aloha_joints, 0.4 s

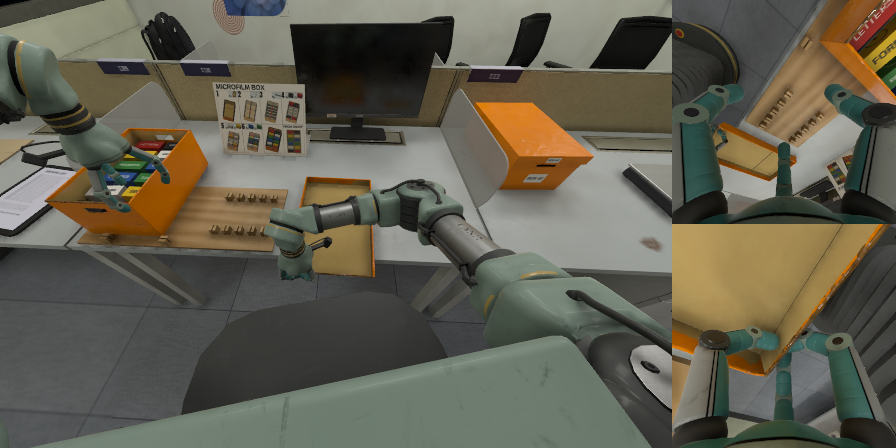R joints 68 8 -94 100 -147 106 73, 396 40 12, 1 0 -100, -97 23 -1, 1, tips 0 -14 131, 5 3 132, -5 2 133. L joints 96 50 -85 78 -132 125 38, 556 376 261, 0 0 -100, 59 81 0, 100, tips 0 58 147, 50 -29 146, -50 -29 146. Torso joints 344. Base. Head -10 52. Camera 100 -11 621, 60 -11 -79, -17 -98 0
[1.684, 0.875, -1.485, 1.362, -2.301, 2.177, 0.669, 0.70, 0.000, 0.058, 0.147, 0.050, -0.029, 0.146, -0.050, -0.029, 0.146, 1.179, 0.144, -1.637, 1.747, -2.570, 1.846, 1.277, 0.01, 0.000, -0.014, 0.131, 0.005, 0.003, 0.132, -0.005, 0.002, 0.133, 0.344, 0.000, 0.000, 0.000, -0.174, 0.908]

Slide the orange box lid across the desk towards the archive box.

[1.684, 0.873, -1.486, 1.362, -2.301, 2.177, 0.670, 0.70, 0.000, 0.058, 0.146, 0.050, -0.029, 0.146, -0.050, -0.028, 0.147, 1.182, -0.022, -1.688, 1.701, -2.554, 1.842, 1.428, 0.10, 0.000, 0.003, 0.118, -0.018, -0.011, 0.107, 0.018, -0.011, 0.107, 0.344, 0.000, 0.000, 0.000, -0.174, 0.908]
